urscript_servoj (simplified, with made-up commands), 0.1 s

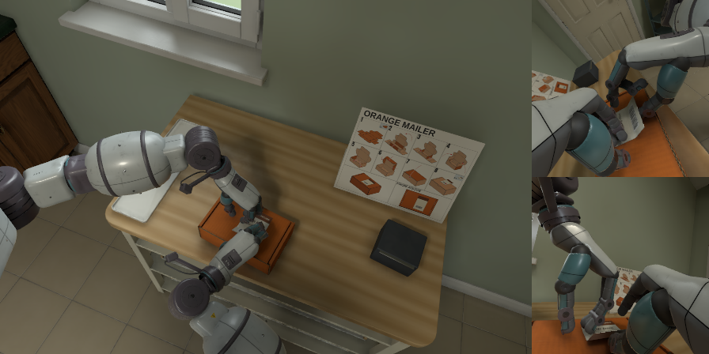R joints 47 23 -65 121 -50 -100 97, 631 -23 932, 74 -6 -67, 52 -58 63, 19, tips 21 30 153, 23 84 155, 9 54 93. L joints 86 38 -70 98 88 -68 -35, 676 33 922, 0 8 -100, -3 100 8, 15, tips 21 -40 154, 30 -75 155, 6 -76 155. Torso joints 485. Base. Camera 224 -156 1823, 55 15 -82, 34 -94 6
right: servoj([0.8237, 0.3975, -1.1273, 2.1200, -0.8714, -1.7533, 1.6878])
right: rq_move(215)
right: set_thumb([0.021, 0.030, 0.153])
right: set_index([0.023, 0.084, 0.155])
right: set_middle([0.009, 0.054, 0.093])
left: servoj([1.4947, 0.6603, -1.2268, 1.7164, 1.5350, -1.1868, -0.6179])
left: rq_move(222)
left: set_thumb([0.021, -0.040, 0.154])
left: set_index([0.030, -0.075, 0.155])
left: set_middle([0.006, -0.076, 0.155])
set_torso([0.485])
set_base([0.000, 0.000, 0.0000])

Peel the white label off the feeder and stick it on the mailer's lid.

right: servoj([0.8236, 0.3969, -1.1288, 2.1173, -0.8726, -1.7533, 1.6871])
right: set_index([0.022, 0.085, 0.155])
right: set_middle([0.009, 0.054, 0.092])
left: servoj([1.4804, 0.6577, -1.2308, 1.7086, 1.5281, -1.1752, -0.6274])
left: rq_move(221)
left: set_thumb([0.021, -0.039, 0.153])
left: set_index([0.030, -0.076, 0.155])
set_base([0.000, 0.000, 0.0003])
